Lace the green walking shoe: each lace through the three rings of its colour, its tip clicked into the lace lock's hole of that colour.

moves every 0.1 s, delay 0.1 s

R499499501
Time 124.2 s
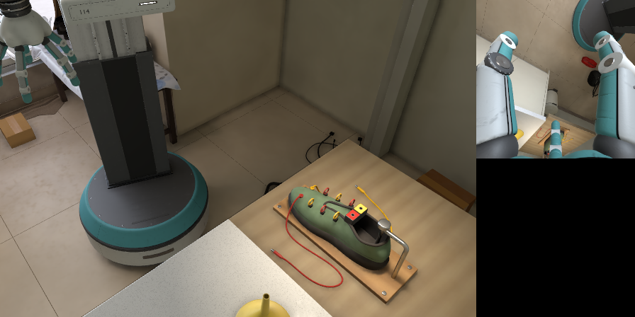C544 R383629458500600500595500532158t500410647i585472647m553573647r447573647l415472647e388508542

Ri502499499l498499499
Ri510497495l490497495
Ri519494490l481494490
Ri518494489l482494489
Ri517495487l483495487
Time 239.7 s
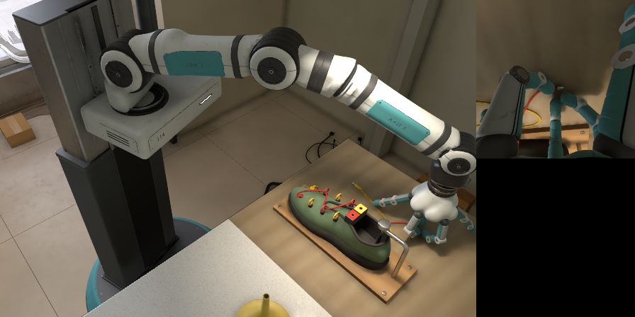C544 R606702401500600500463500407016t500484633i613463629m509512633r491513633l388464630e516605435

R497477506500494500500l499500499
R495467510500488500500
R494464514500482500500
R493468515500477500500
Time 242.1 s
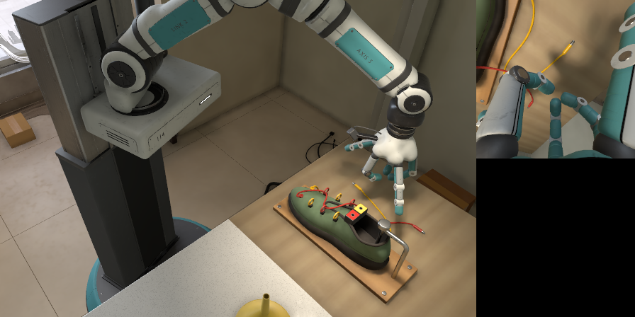C544 R586687429500600499593500536016t500484633i613463629m509512633r491513633l387464629e502569449

R489525503500489500500
R494516502
R496508501
hold
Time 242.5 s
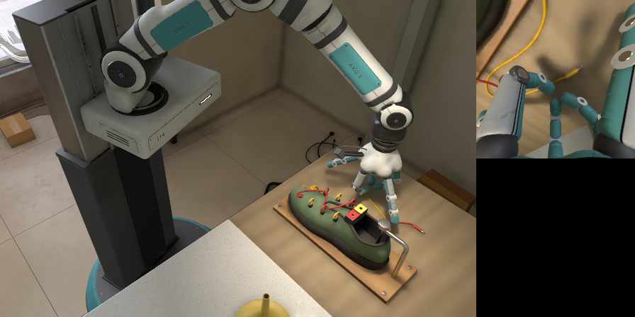C544 R581698431500600500585500553016t500484633i613463629m509512633r491513633l387464629e504571449

hold
hold
hold
R498503501500504500500
R497508502500508500500
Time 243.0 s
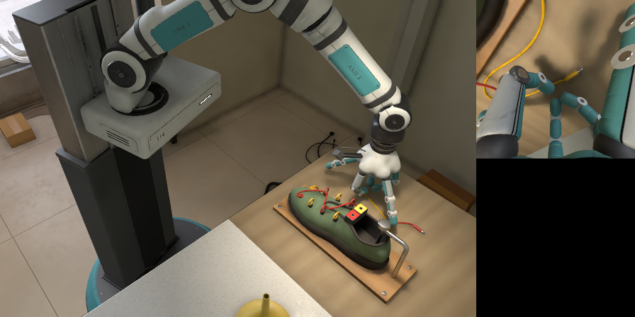C544 R581699431500600499585500553016t500484633i613463629m509512633r491513633l387464629e504571449

R496512503500509500500
R496512503500508499500
R497510502
R498506501501501500500
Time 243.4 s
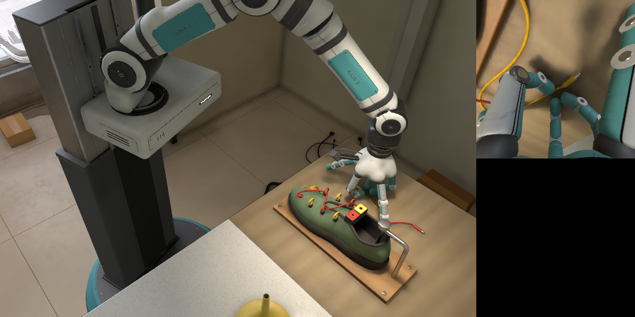C544 R580704432500600499591500542016t500484633i613463629m509512633r491513633l387464629e505573449

R498502500
hold
Rm500501500
hold
Rt500501500m499499500r501499500
Rt500505500m497496500r503496500
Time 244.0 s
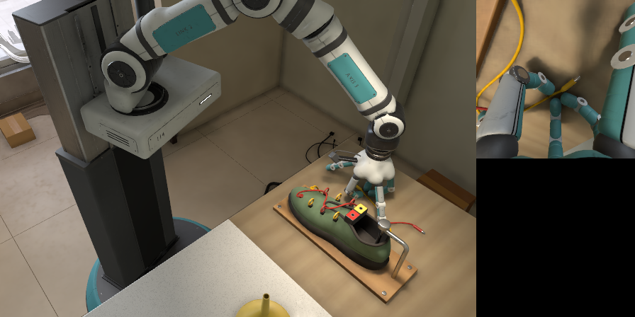C544 R580705432500600500591500541015t500484632i613463629m509513632r491512632l387464629e506574449

hold
Rt500504500m497496500r503496500
Rt500504500m497496500r503496500
Rt500504500
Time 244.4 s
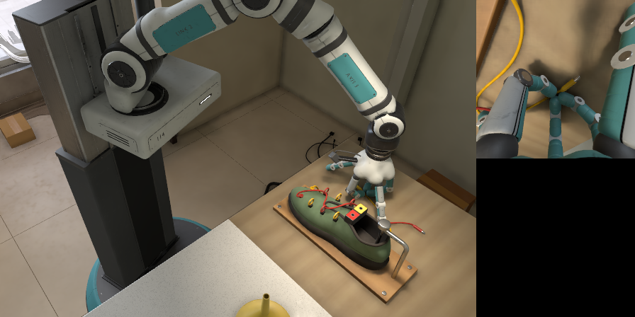C544 R580705433500600500591500541005t500489632i613463629m507509632r493508632l387464629e506574449

Rt500504500m496496500r504496501
R498501499t500505500m496496501r505496502
Rt500505500m495495501r505495501
Rt500501499m494495500r506495499
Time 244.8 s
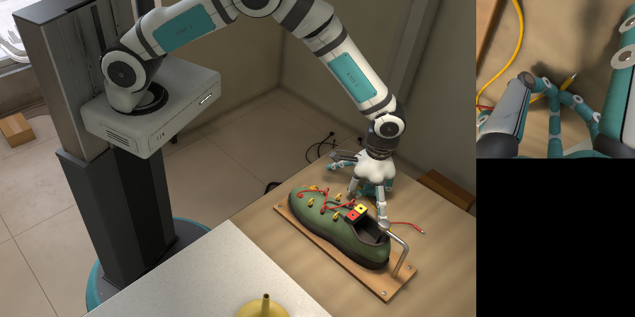C544 R581705433501600500591499541000t500492634i613463629m506506635r494505635l387464629e506574449

Rt500504497m496497498r504498498l501500501
Rt500506495i496502504m495497496r505497497l504501504
Ri494502505l506502505
Ri494502505l504501504
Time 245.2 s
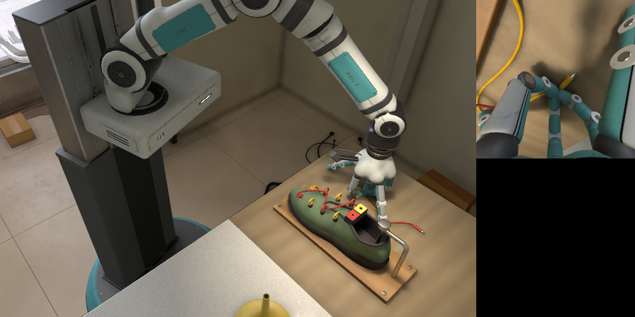C544 R581704433501600500591499541000t500492635i611464631m506505635r495504635l389464631e506574449

Ri495502504l503501503
R497503499i495502504l504501503
R497501499l502501501
R497496499i497501502
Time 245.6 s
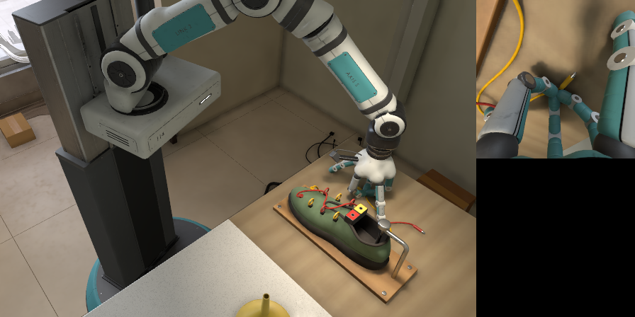C544 R581704432501600500591499541000t500492635i605466636m506505636r495504635l395466636e506574449

R497490500i497501502
R498483500t500505496
R498479500
R498483500
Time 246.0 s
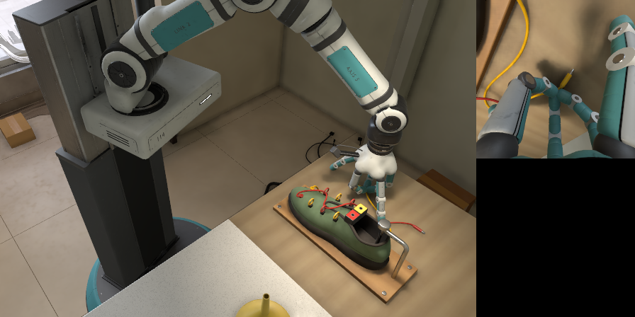C544 R580700432500600500591500541000t500492635i602467638m506505636r495504636l398467638e504572449

R499488500
hold
R499497499
hold
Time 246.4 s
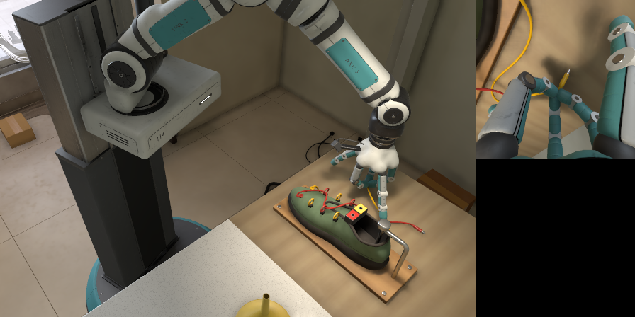C544 R580696433500600500591500541000t500492635i602467638m506505636r495504636l398467638e502569450

hold
R496496502500502500500
R492491506500504500500
R486484511500507500500
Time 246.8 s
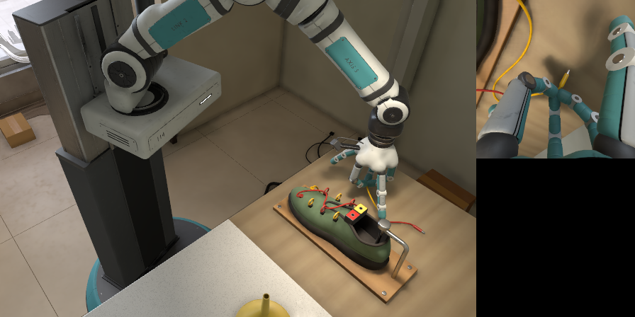C544 R579695433500600500592500539000t500492635i602467638m506505636r495504636l398467638e502568450

R479478515500510500500
R475471518500513500500
R472467519500516500500
R473465516500519500500
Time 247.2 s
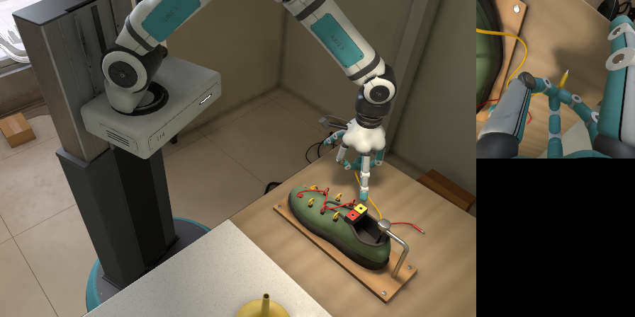C544 R571684440500600500597500523000t500492635i602467638m506505636r495504636l398467638e493559454

R477464512500522500500
R481464507500525501500
R484464502501528501500
R486463499501530500500
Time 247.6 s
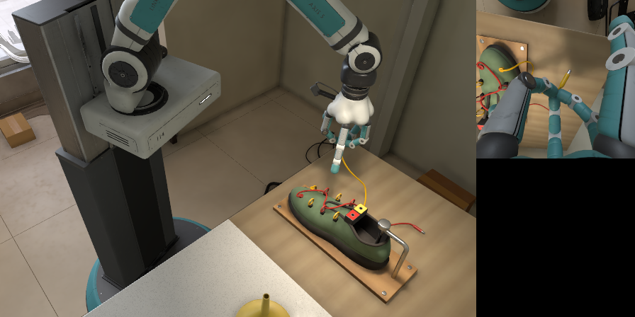C544 R561669445500600499599500488000t500492635i602467638m506505636r495504636l398467638e480548458

R486462498500530500500
R486462498500530500500
R487464498500530500500
R487466498501530500500
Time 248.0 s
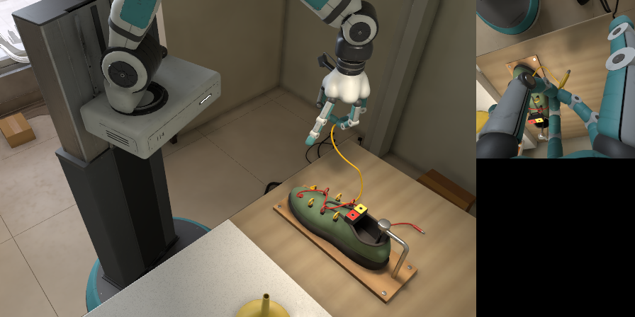C544 R556653444501600500584499445000t500492635i602467638m506505636r495504636l398467638e468542459

R488469498501530501500
R491477497500530501500
R495487496500530500500
R498499495500530500500
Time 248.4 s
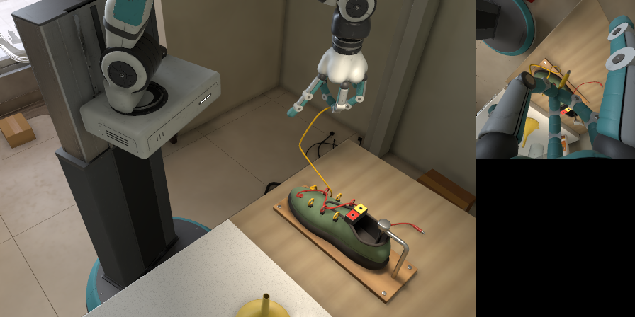C544 R552641443500600500551500414000t500492635i602467638m506505636r495504636l398467638e460539460

R500508494500530500500
R501513493500530500500
R502514493500530500500
R502515494500530500500
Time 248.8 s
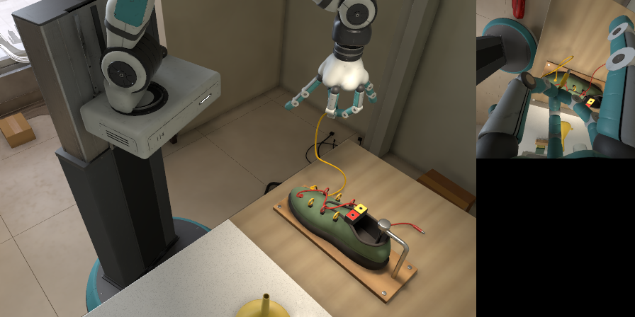C544 R552645441500600500507500400000t500492635i602467638m506505636r495504636l398467638e461540459

R502515494500530499500
R501516493500529499500
R499518492500529500500
R494522490500528500500
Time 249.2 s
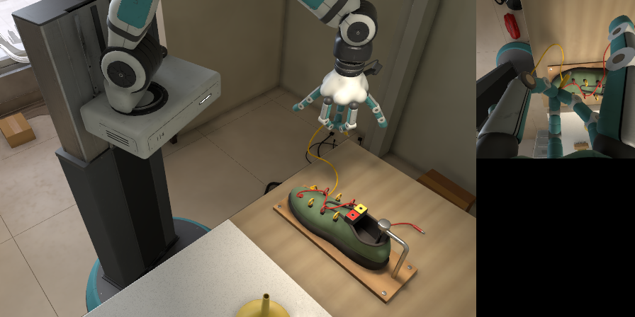C544 R554653438500600500463500407000t500492635i602467638m506505636r495504636l398467638e465541458

R489526487500526499500
R482529484498523498500
R475531481496520496500
R469528479494515494500r504497497
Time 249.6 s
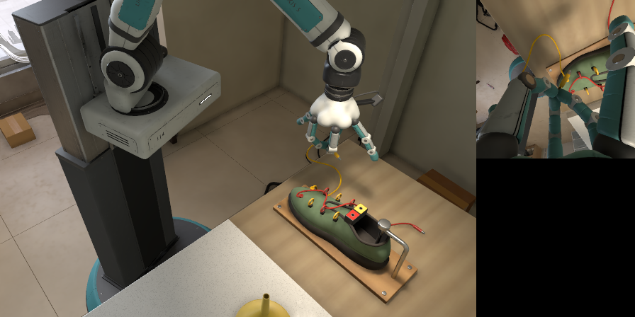C544 R548665432501600498431500428000t500492635i602467638m506505636r495504636l398467638e468543456

R466523477491511492500
R466518477488508491500
R470514479488506490500
R477511484490503492500
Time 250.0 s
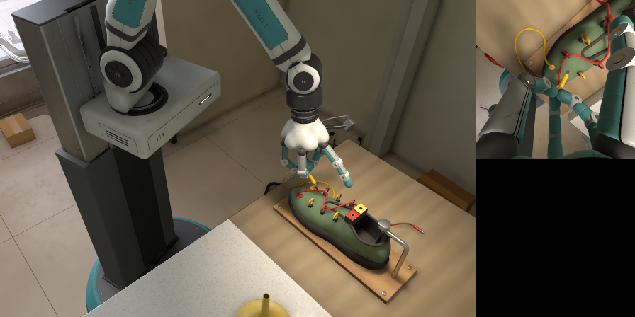C544 R535675422512598483420499440000t500492635i602467638m506505636r495504636l398467638e462540455

R484508489492502494500
R491505492494501496500
R495503495497501498500
hold
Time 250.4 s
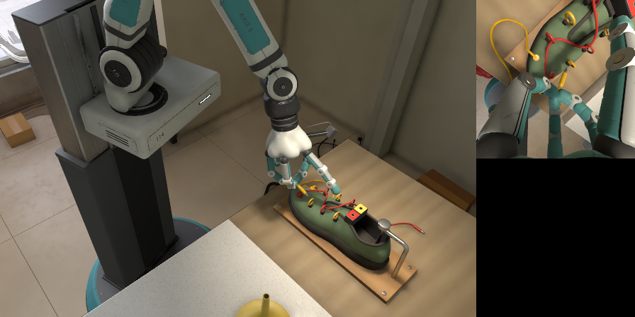C544 R529678417519594473418500442000t500492635i602467638m506505636r495504636l398467638e458539456

R498499499499500499500
hold
R499499500500500500500
hold
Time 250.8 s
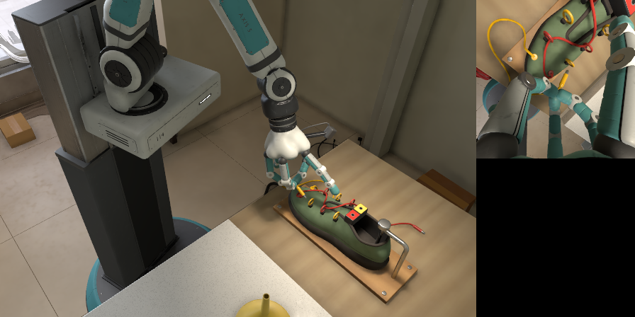C544 R529678417520594472418500442000t500492635i602467638m506505636r495504636l398467638e458539456

hold
hold
hold
R500501499
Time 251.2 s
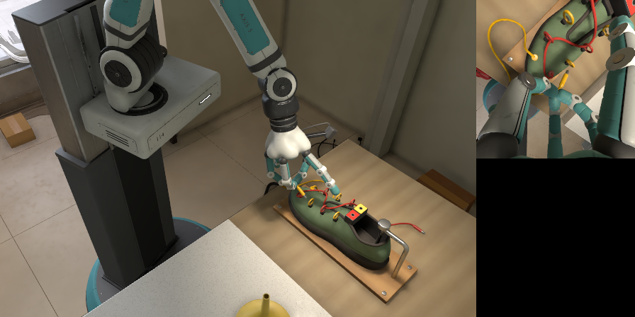C544 R529679417520594472418500442000t500492635i602467638m506505636r495504636l398467638e458539456

R503502499
R504503498
R504503496
R504503495
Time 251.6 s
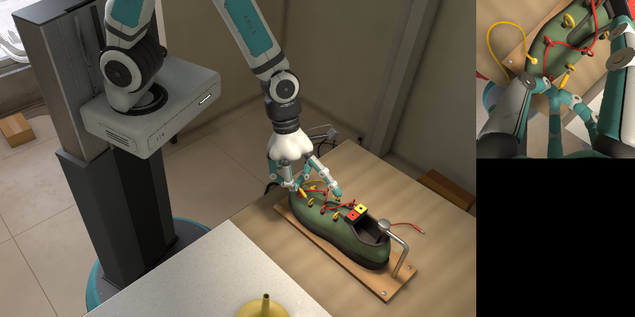C544 R531680416520594472418500442000t500492635i602467638m506505636r495504636l398467638e460540455

R504503495
R504503495
R503503495
R503502494
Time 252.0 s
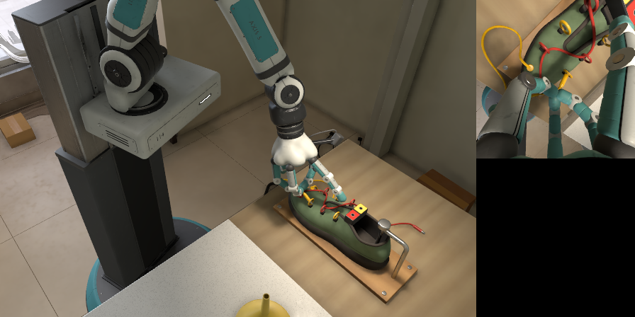C544 R533682414520594472418500443000t500492635i602467638m506505636r495504636l398467638e463541454

R504501493
R503501493
R503502494
R503501495
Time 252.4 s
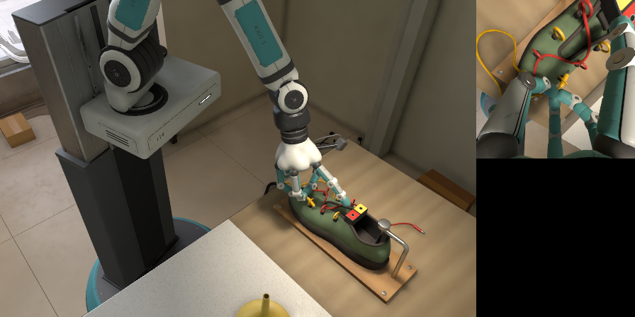C544 R535683412520594472418500443000t500492635i602467638m506505636r495504636l398467638e466542452

R502500496
hold
hold
R498499499
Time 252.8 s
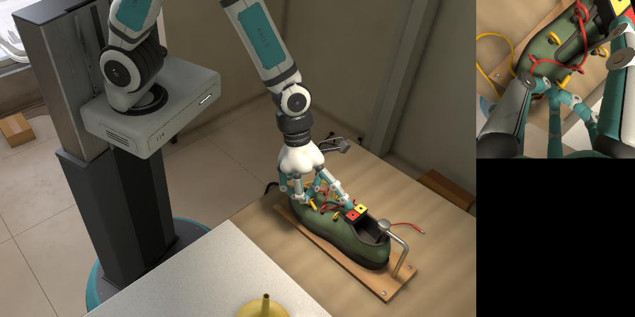C544 R536683410520594472418500443000t500492635i602467638m506505636r495504636l398467638e467543451

hold
Rm495497496l496498497
Rt500502496i503499498m497499496r502500497
Rt500496497i508497494m501504497r498505497l491497492
Rt500493498i510497492m503508497r496509498l493498494
Rt500492499i508497493r497508498l493498494
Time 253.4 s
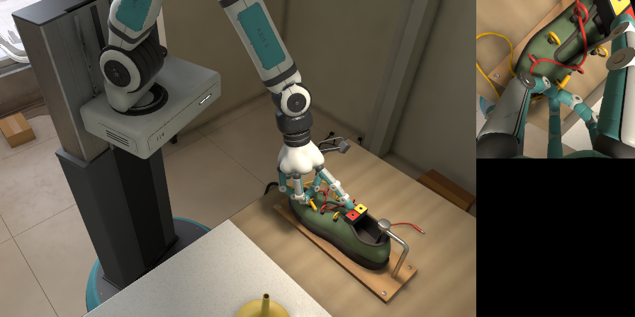C544 R536683410520594472418500442001t500491633i605466636m507506635r494505634l394466636e467543451

Rt500495500l493498494
Rr499502500l496499496
Rl498499498
Rl498499498
R498498501
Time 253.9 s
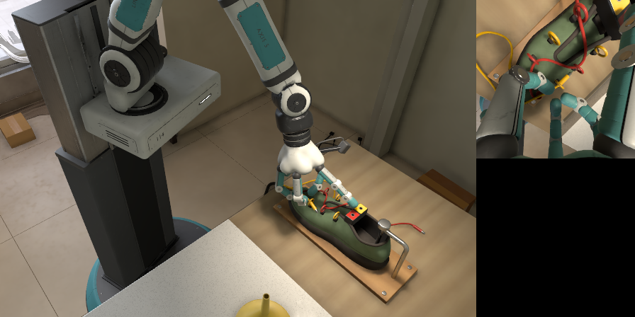C544 R536683410520594472418500443016t500484632i613463629m509513633r491513632l389464631e467543451

R497495501l499500499
R497491502
R497487503
R497487502
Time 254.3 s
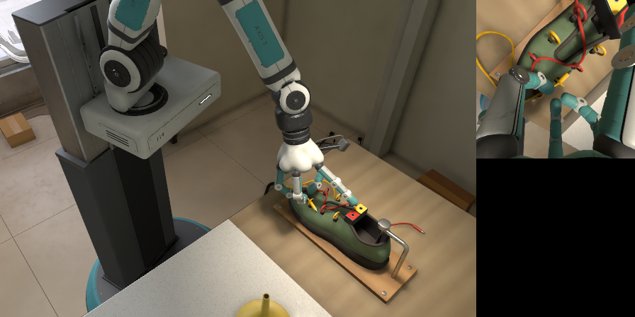C544 R536681411520594472418500442016t500484632i613463629m509513633r491513632l387464629e465542452

R497490501
R498494500
hold
hold
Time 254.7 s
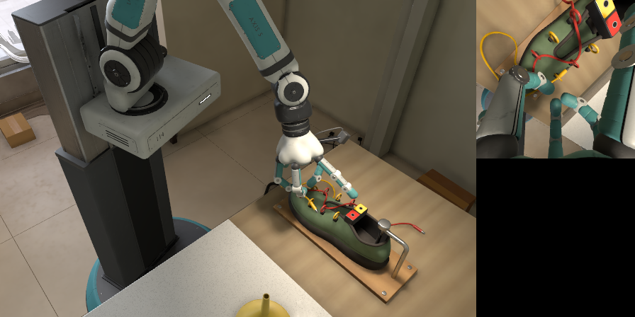C544 R535677412520594472418500442016t500484632i613463629m509513633r491513632l387464629e462541454

hold
hold
R499499498502500499500
R499498497505499498500
R500498496508498497500
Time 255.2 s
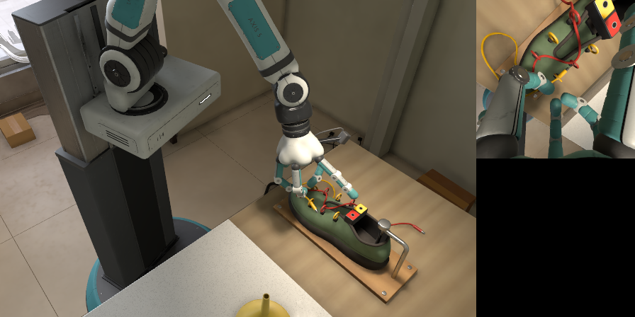C544 R535677411521594474418502442016t500484632i613463629m509513633r491513632l387464629e462541454

R500498494510497497500
R501498494511496496500
R500500495510496494500
R499502496509497492500
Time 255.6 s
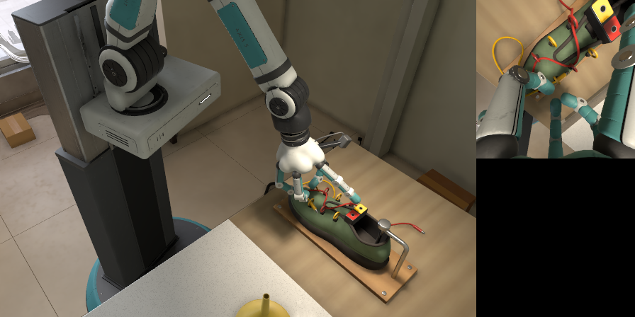C544 R536677410527596489422515440016t500484632i613463629m509513633r491513632l387464629e461541450

R498503496509497492500
R498503496508497491500
R498504496508497490500
R497505496508496489500
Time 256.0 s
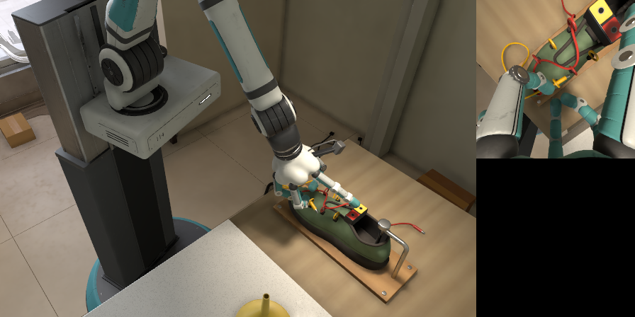C544 R536679408539592502427532440016t500484632i613463629m509513633r491513632l387464629e460542446

R497507496509496487500
R498507495510496485500
R498507494510496485500
R498506495508496487500
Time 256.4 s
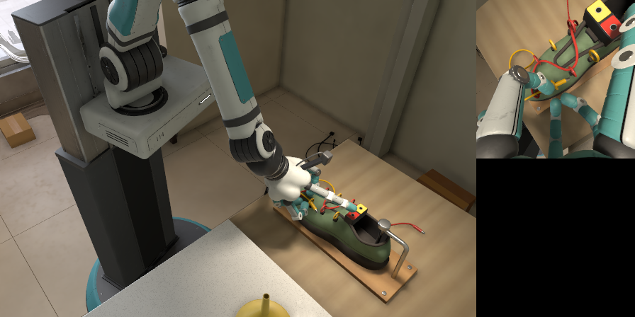C544 R536682407556581517439554442016t500484632i613463629m509513633r491513632l387464629e462545437

R498504497506497491500
R498502499503499495500
hold
hold
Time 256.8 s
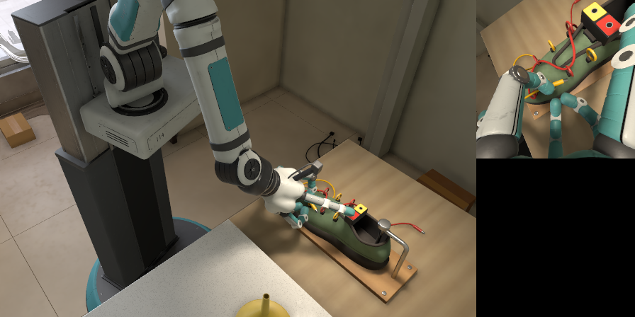C544 R536683406564573525448565444016t500484632i613463629m509513633r491513632l387464629e464549429

R499499500
hold
hold
hold
R499499501
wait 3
R502499498
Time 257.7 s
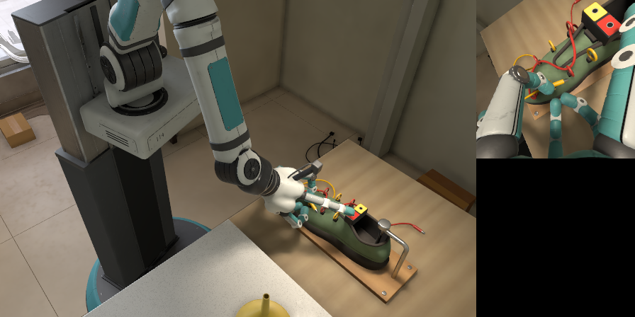C544 R536683406564573524448565444016t500484632i613463629m509513633r491513632l387464629e464549429

R505500496
R507503497500499500500
R508507500
R507507502
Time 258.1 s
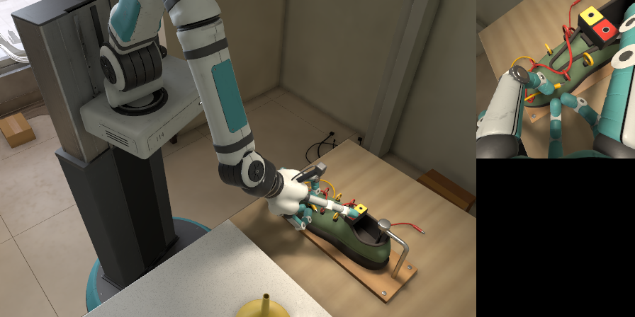C544 R538684405564573525448564444016t500484632i613463629m509513633r491513632l387464629e466550428

R505505502
R502503502
R501502501
hold
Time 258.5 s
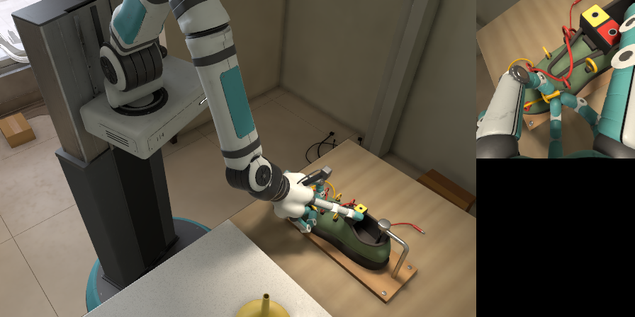C544 R541687405564573525448565444016t500484632i613463629m509513633r491513632l387464629e468552427

hold
R499499500500502501500
R498498500500505503500
R498497500500507504500
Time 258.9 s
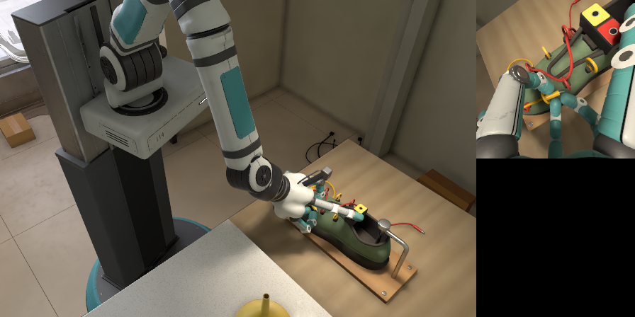C544 R541687405563573524447564445016t500484632i613463629m509513633r491513632l387464629e469552427

R498497500500508505500
R499498500500508506500
R499499499500509506500
R500501500499509505500
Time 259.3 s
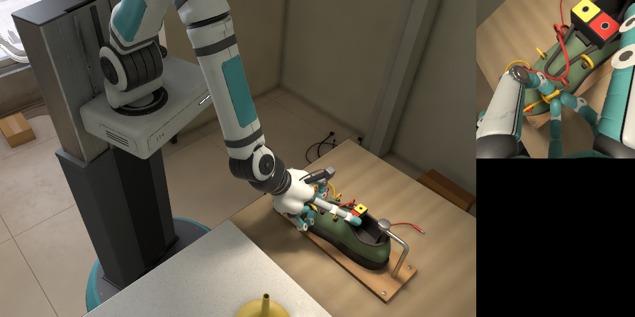C544 R541686405560578517436560451016t500484632i613463629m509513633r491513632l387464629e467549431

R500501500499508505500
R500501500500507505500
R500500500500505503500
R500500500500503501500
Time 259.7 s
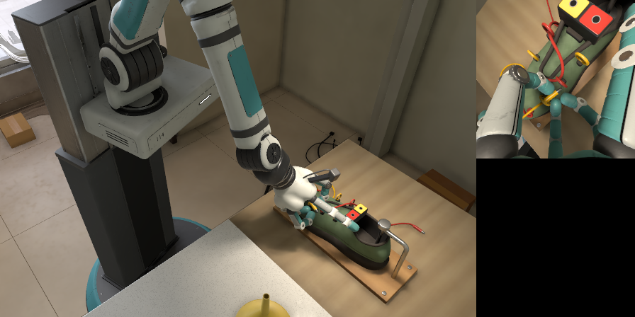C544 R541687405555583510426554460016t500484632i613463629m509513633r491513632l387464629e468548434

Rt500500501
hold
Rt500500501
Rt500501501m499498500r501499500
Rt500504501m497496500r503496500
Rt500504501m497496500
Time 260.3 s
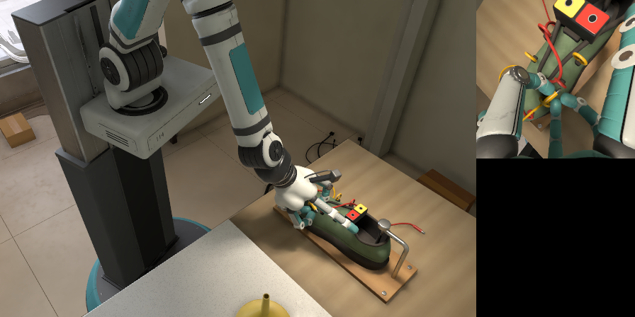C544 R541687405555583508425553462015t500485632i613463629m509513633r491513632l387464629e468548435

Rt500504501m497495500r503496500
Rt500505501m497495500r503496500
R499500501t500499500m499499499r503496500
Rt500502497i499500501m498497496r502498497l501500501
